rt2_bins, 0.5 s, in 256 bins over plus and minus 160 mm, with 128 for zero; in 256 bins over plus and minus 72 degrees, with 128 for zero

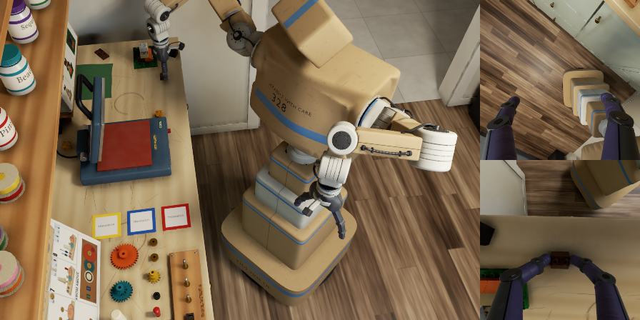R 114 -619 23, 0 1 -100, 64 77 0, 28, tips 0 -23 147, 0 22 148. L 351 279 227, 0 0 -100, 0 -100 0, 126, tips 0 75 146, 0 -74 147. Base. Camera 987 544 1356, -45 -39 -80, -67 74 1

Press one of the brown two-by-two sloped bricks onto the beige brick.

0 128 124 140 128 128 134 235 128 150 116 128 98 109 128 128 128 128 128 128 0 128 128 128 128 128 128 128 128 128
